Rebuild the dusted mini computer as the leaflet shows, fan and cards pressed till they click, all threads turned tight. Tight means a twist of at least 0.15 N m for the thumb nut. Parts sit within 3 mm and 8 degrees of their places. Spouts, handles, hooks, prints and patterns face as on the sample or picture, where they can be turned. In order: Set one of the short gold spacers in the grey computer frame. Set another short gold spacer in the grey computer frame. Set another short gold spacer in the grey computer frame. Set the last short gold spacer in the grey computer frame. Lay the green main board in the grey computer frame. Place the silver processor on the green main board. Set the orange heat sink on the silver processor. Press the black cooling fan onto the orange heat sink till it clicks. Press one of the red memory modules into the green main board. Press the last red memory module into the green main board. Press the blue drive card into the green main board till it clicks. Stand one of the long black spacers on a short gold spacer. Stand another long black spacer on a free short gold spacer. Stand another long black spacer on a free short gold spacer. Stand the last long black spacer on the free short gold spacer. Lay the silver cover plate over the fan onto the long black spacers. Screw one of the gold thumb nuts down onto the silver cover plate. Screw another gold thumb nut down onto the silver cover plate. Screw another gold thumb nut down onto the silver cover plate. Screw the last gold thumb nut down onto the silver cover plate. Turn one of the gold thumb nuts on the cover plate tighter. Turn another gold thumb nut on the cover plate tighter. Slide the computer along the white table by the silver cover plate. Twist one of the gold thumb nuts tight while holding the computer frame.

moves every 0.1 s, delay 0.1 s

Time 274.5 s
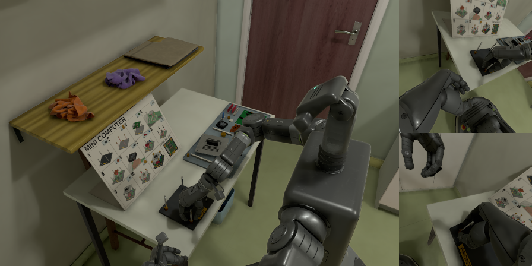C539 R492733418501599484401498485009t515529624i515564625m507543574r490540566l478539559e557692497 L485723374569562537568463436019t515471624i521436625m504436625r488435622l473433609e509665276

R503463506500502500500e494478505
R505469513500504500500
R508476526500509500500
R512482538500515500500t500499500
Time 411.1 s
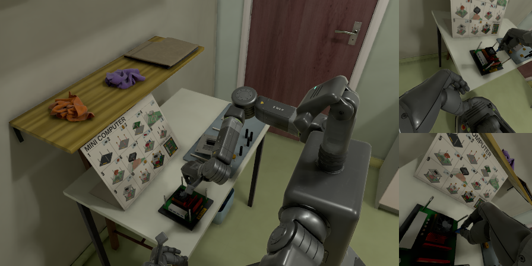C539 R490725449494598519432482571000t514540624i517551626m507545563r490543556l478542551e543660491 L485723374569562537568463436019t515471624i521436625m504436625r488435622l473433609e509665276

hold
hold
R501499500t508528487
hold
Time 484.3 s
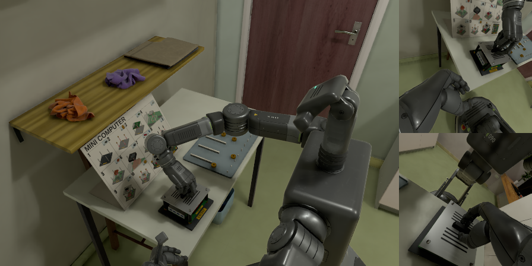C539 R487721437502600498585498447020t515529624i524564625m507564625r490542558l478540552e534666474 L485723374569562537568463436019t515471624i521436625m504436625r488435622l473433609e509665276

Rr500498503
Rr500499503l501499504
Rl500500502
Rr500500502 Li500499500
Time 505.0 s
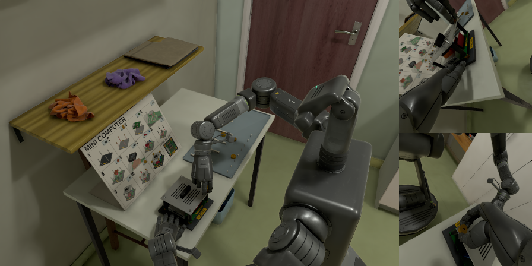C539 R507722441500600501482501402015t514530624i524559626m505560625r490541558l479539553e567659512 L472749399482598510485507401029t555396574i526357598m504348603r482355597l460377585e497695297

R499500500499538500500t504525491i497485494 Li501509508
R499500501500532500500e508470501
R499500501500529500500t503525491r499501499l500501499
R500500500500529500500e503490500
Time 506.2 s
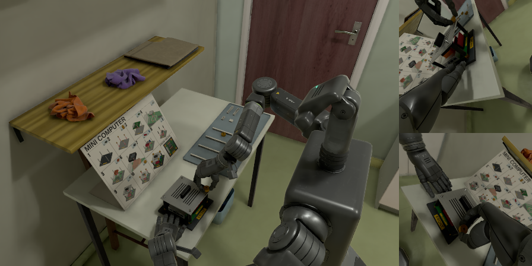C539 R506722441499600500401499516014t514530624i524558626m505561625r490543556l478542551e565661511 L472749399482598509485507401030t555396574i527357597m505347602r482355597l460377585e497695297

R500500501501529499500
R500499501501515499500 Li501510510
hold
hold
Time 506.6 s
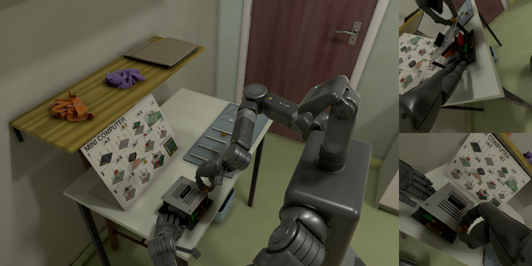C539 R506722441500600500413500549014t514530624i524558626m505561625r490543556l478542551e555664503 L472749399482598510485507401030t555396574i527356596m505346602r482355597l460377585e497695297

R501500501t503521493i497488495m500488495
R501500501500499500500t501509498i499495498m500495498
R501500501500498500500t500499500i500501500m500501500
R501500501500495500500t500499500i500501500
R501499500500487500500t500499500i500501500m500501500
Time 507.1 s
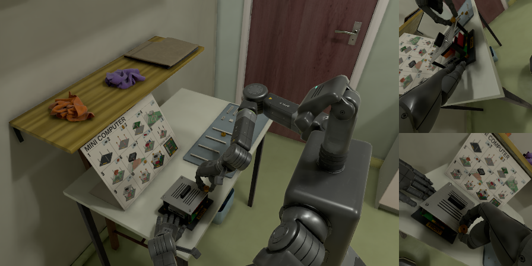C539 R506722441499600500412499547017t514529624i525560626m505562626r490543556l478542551e556663504 L472749399482598510485507401030t555396574i527357597m504347602r482355597l460377585e497695297

R501499500500477499500t500498500i500501500m500502500
R501500501500465499500t500496500i500504500m500504500r500500501e528490521
R500500501499456500500t500494500i500510499m500507500r500497503l500500503 Lm504515515
R500500501499452500500t501497500i499509498m501505499r500498506l500499504
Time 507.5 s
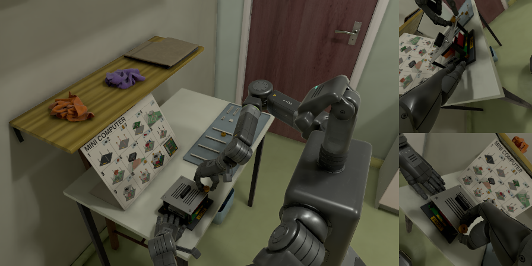C539 R507722441501600501400501509024t514525624i525564626m505565626r490543556l478542551e566660512 L472749399482598510485507401030t555396574i527357597m504347602r482355597l460377585e497695297

R500499501499452500500t501500500i499506499r500499504e525480513
R499499500499458500500i499500500m501500500r500500503l501498505 Li501510510
R498499500499465500500r500500502l501498503e505480501 Lm504516515
R498499501499468500500t500501500i500498500r500500502l501499503
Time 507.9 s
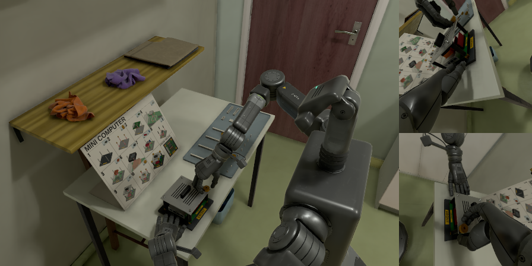C539 R507722441501600501416501446031t515524624i524570625m506569625r490540562l478540557e573652515 L472749399482598510485507401030t555396574i527357597m504347602r482355597l460377585e497695297

R498499501500469501500r500500502
R499499500500468501500r500500502l500500502
R500499500500467500500r500500502e496530500
R500500500500463500500r500500502 Li500509510
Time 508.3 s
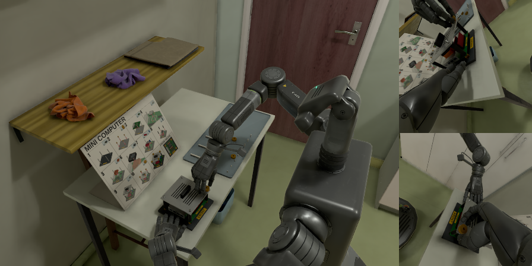C539 R507722441500600501444501417029t515525624i524569625m506569626r490540564l479539559e572653514 L472749399482598510485507401029t555396574i527357597m504347603r482355597l460377585e497695297

R500501501500456500500 Lm504516514
R499500500500451500500
R499500500500449499500 Li501508508
R499500500500449500500 Li501509509m504514512
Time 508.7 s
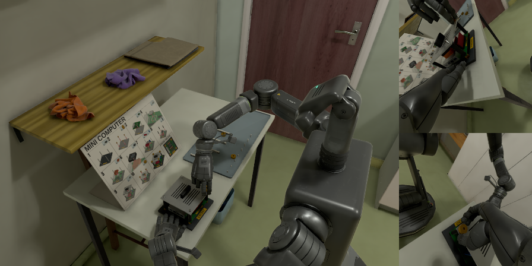C539 R507722442500600500502500400029t515525624i524569625m506569626r490540566l478539560e564665510 L472749399482598510485507401029t555396574i527357598m504347603r482355597l460377585e497695297

R500500500500450500500m500499500e465501471 Li501508508
R500500500500455500500t500505500i500496500m500494500
R500500501501464500500
R500500501501475500500t500505500i500496500m500494500 Li501508508
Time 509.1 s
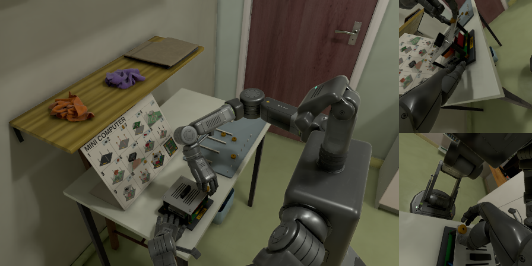C539 R507722441500600499568499427027t515526624i524568625m506567626r490540566l478539560e550667499 L472749399482598510485507401030t555396574i527356597m504347602r482355597l460377585e497695297

R500500501501487500500t500499500i500496500m500494500
R501500501501495500500t500499500i500496500m500494500
Ri500496500m500499499 Li501509509
R500500501500501500500i500496500 Li501510509m503515514
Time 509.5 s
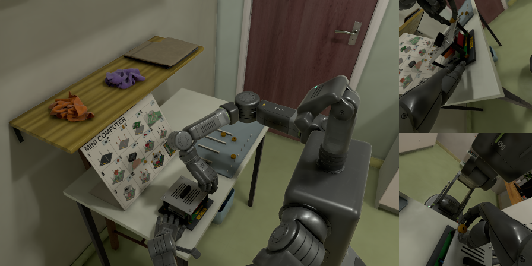C539 R507722441500600500584500445019t515527625i524562625m506560626r490540566l478539560e546667494 L472749399482598510485507401030t555396574i527356596m504346601r482355597l460377585e497695297

R499500501500502500500i500495500
R500500501500508500500t500506499i499498500m500496499e504497505
R500500501500516500500t501515496i498494498m499492497r500500498l501500498 Li501510510
R500500501500526500500t502521494i498491496m499490496r500500497 Li501511510m504515515
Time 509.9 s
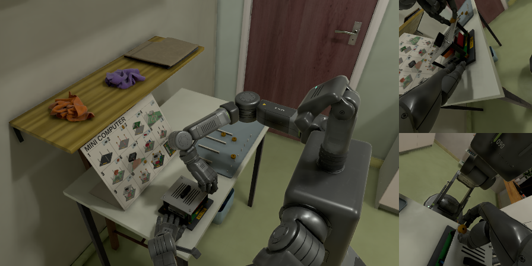C539 R507722441500600500581500441018t515528625i524560626m506561625r490540566l478539560e547666495 L472749399482598509485507401030t555396574i527357596m504346601r482355597l460377585e497695297

R500500500500535500500t502518494i498492496l501500497e522501522
R500500500499537500500t502518495i498491497r500500497 Li501511511
R500499500499532501500r500500497l501500497 Lm504515514
R500499500499520500500r500500497 Lm504514513
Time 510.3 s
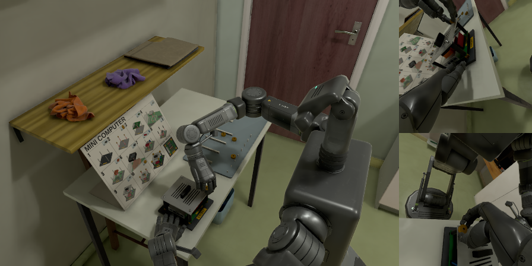C539 R507722441500600500546500411015t515530624i523560625m506559625r490540563l479539557e555667503 L472749399482598510485507401029t555396574i527357597m504347602r482355597l460377585e497695297

R500499500500509500500
R500500500500502500500i499492497m500491496r500501497l500500498 Li501510510
hold
Li501509510
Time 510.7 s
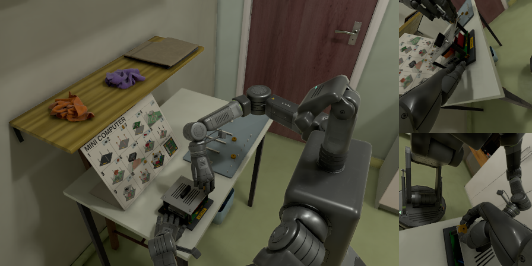C539 R507722441500600500529500404015t514529624i524559625m506559625r490541559l479539554e559667507 L472749399482598510485507401029t555396574i527357597m504347602r482355597l460377585e497695297

R500499500500506500500r500501498l500501498e504496503
R500500500500517500500
R500500501500528500500 Li501509509m503514512
R500500501500537500500t503519494r499501499l500501499e524491517
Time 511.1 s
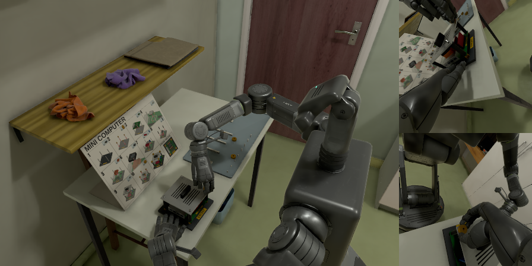C539 R507722441500600500512500401015t514529624i524559625m506559625r490542557l479540552e563666510 L472749399482598510485507401030t555396574i527356597m505347602r482355597l460377585e497695297

R500499501500537500500
R500499500499531500500t504521493i498491497m500490496r499501499 Li501508508m503514513
R500499500499520500500t504523492i498490496m500488495l500501500 Lm503515514
Rt504526491i498488496
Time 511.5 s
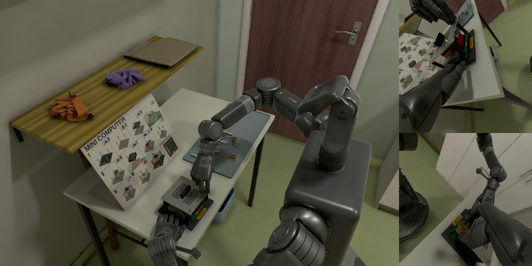C539 R507722441500600500465500406015t514530624i524559625m506560625r490542556l478541551e571661514 L472749399483598510485507401030t555396574i527356597m504347602r482355597l460377585e497695297

R500500500500502500500t504525491m499487494r500501500 Li501509509
Ri497489496
Li501510509
R500499500501506500500
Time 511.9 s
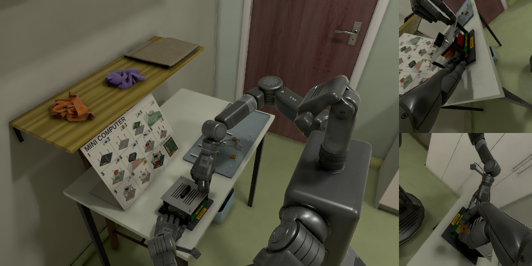C539 R507722441500600500461500408014t514530624i524559625m506559625r490543556l478542551e571661515 L472749399482598510485507401030t555396574i527356597m504347602r482355597l460377585e497695297

R500500500501517500500e506487503 Lm504515514
R500500500500526500500
R501500500500531500500e507493503
R501500500500532500500e506511503
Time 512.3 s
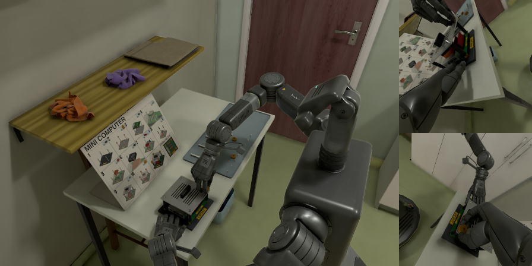C539 R507722441500600500437500422014t514530624i524559625m506559625r490543556l478542551e574657516 L472749399482598510485507401029t555396574i527357597m504347602r482355597l460377585e497695297

R500500500500530500500e503520502
R500500500500526500500 Li501509510
R500499500500515500500
Li501510510
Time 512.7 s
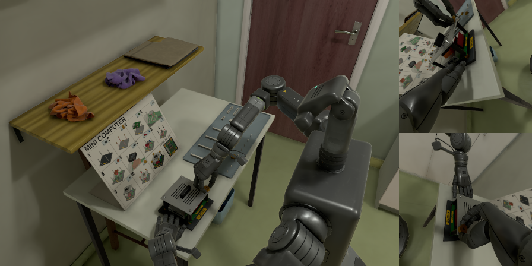C539 R507722441500600500412500453014t514530624i524559625m506560625r490543556l478542551e574663516 L472749399482598510485507401030t555396574i527356597m504347602r482355597l460377585e497695297

hold
Rt506525491
R500500500500502499500
R500500500500512499500
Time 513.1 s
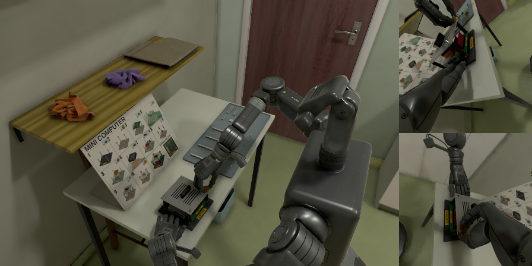C539 R507722441500600500411500455014t515530624i524559625m506559625r490543556l478542551e574663516 L472749399482598510485507401029t555396574i527357597m504347602r482355597l460377585e497695297

R500500500500523500500 Lm504514514
R500500500500533500500
R500500499500538500500
R500499499500535500500e475507485 Li502509509m504513513
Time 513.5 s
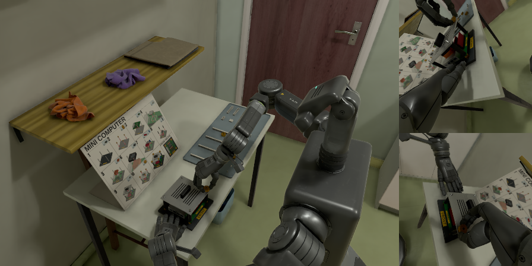C539 R507722442500600500400500490014t516531624i524560625m506559625r490543556l478542551e568667513 L472749399482598510485507401029t555396574i527357597m504347602r482355597l460377585e497695297

R500499499500527500500
R500499499500515500500t503524491m500486493
hold
Lm503514514
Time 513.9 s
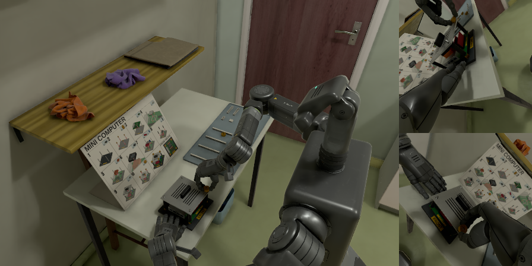C539 R507722442500600500403500522014t515531624i524560625m506559625r490543556l478542551e563668509 L472749399482598510485507401030t555396574i527357597m505346602r482355597l460377585e497695297

Li501509509
R500499499500505500500 Lm503514513
R500500499500521500500
R500500499500533499500e472508477
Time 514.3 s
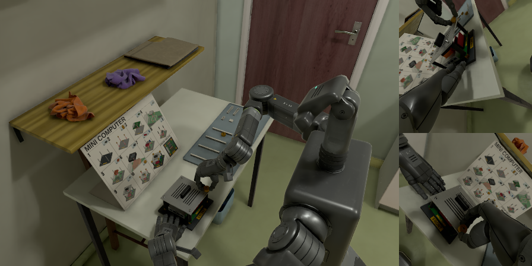C539 R507722442499600500403499525014t515531624i524560625m507560625r490543556l478542551e562669509 L472749399482598510485507401030t555396574i527357597m505346602r482355597l460377585e497695297

R500499499500524499500 Lm503513512
R500499499500510500500
Lm503514512
Lm503515513
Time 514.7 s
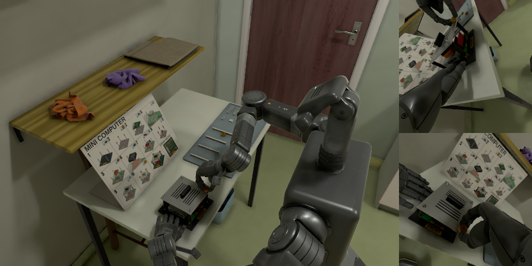C539 R507722442499600500416500555014t514531624i524560625m507560625r490543556l478542551e555671503 L472749399482598510485507401030t555396574i527356597m504346602r482355597l460377585e497695297

Rt503517494i498491497m499490495
Rt501505499i500497499m500497499 Lm503515513
R500500500500499499500t500499500i500501500m500501500
R500500500500498499500t500499500i500501500 Lm503514513
R500500500500495500500t500498500i499502500m500501500
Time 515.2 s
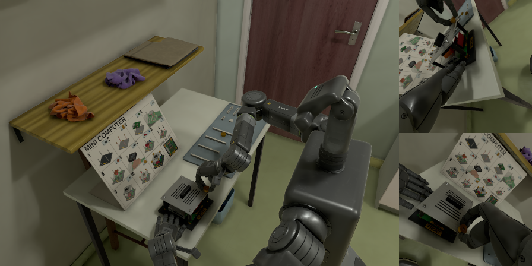C539 R507722442500600500416500554017t514529624i524561626m506562626r490543556l478542551e555671503 L472749399482598510485507401029t555396574i527357597m504347602r482355597l460377585e497695297

R500499500500486500500t500498500i500502500m500502500
R500499500500476500500t501494500i500507500m500507500r500499502l500499501
R500500500500463500500t501496500i500507500m500507499r500498503l501498503e529489522
R500500501500454500500t501498500i500505500r500498507l501498506 Lm503515514
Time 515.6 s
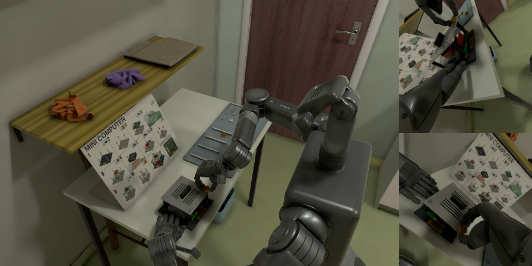C539 R507722441500600500404500529026t514525624i524566626m506567626r490542557l478541552e562668509 L472749399483598509485507401030t555396574i527356596m504347601r482355597l460377585e497695297

R500499501500450500500i500501500m500501500r500500504l500500504 Li501510510
R500500501499451500500r500500503l500500502e527480516 Lm503515515
R499499501499456500500t500501500r500500502l500500502
R499499502499462500500
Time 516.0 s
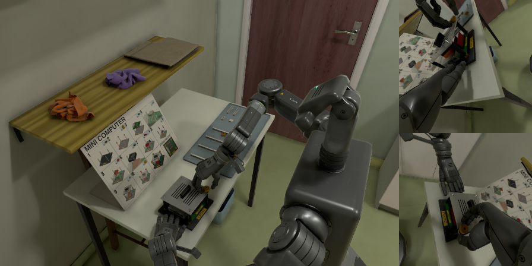C539 R507722441501600501406501466030t515524624i524569626m506569625r490542562l478540556e572663515 L472749399482598509485507401030t555396574i526356597m504347602r482355597l460377585e497695297

R499499501499464500500r500500502
R498499501499465500500r500500502l501500501 Lm504515514
R498499500500465501500e494515497 Li502510510
R499500500500462500500r500499501e490528494
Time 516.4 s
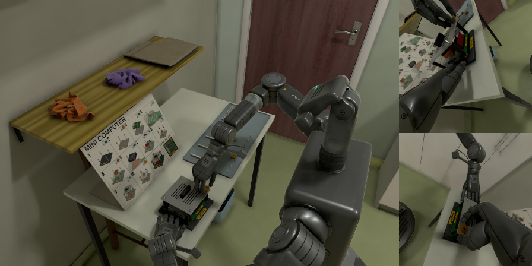C539 R507722441500600500442500419029t515525624i524569626m506569626r490541565l478540559e573661515 L472749399482598510485507401030t555396574i526357597m504347602r482355597l460377585e497695297

R500501501500457499500r500499501l500499501
R500500501500452500500 Lm504515514
R500500500500450500500
R500500499500448500500e464505474 Li502509509
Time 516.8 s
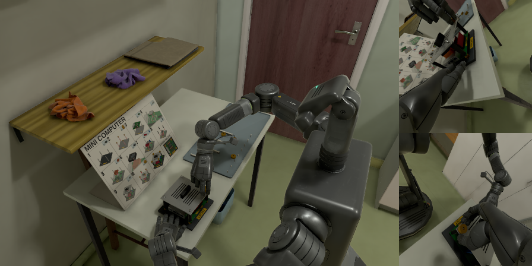C539 R507722442500600500493500400029t515525624i524569626m506569626r490540566l478539559e566669511 L472749399482598510485507401030t555396574i527357597m504347602r482355597l460377585e497695297

R499500499500448500500
R499500500500451500500t500503500i500495500m500496500
R500500501501460500500t500505500i500494500m500494500e474496475
R501500501501469500500i500494500
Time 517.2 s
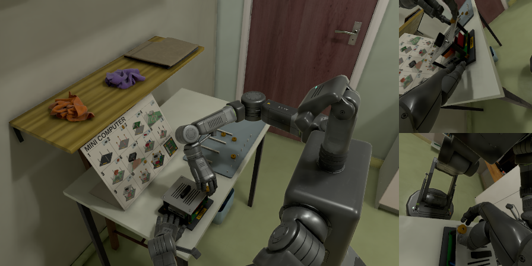C539 R507722441500600499562499422027t515526624i524568626m506568626r490540566l478539560e552671500 L472749399482598510485507401030t555396574i527357597m505347602r482355597l460377585e497695297

R500500501501481500500t500504500i500494500m500494500 Li501509509
R500500501500491500500t500499500i500494500m500494500 Lm503515513
Ri499499500m500494500
R500500500500501500500t500504499i499496499m500498499
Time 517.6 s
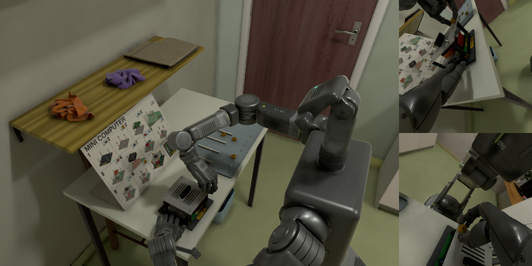C539 R507722441500600500584500445018t515528625i525561626m506561626r490540566l478539560e546669494 L472749399482598510485507401030t555396574i527357597m505347602r482355597l460377585e497695297

R499500501501502500500t501515496i498493497m500495497r500500498l501501498
R499500501500505500500t502524493i498488496m499491495r500500497 Lm503515514
R500500501500513500500t503527490i498486494m499489494r500500497l501500497
R500500500500522501500t503525491r500500497l501500497e512499514
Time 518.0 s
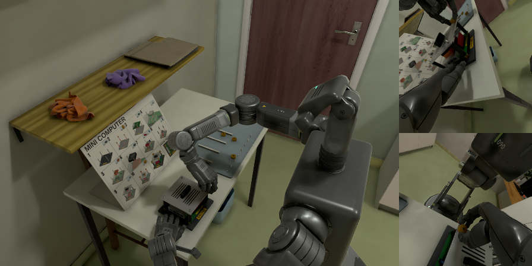C539 R507722441500600500580500441015t515530624i524560626m506560625r490540564l479540558e548670496 L472749399482598510485507401030t555396574i527357597m504347602r482355597l460377585e497695297

R500499500500532501500t503525491i497486495m500488495r500500497
R500499500500537500500m500489495r500500497l500500498
R500499500499534500500r500500497l500500498
R500499500499525500500e518498515
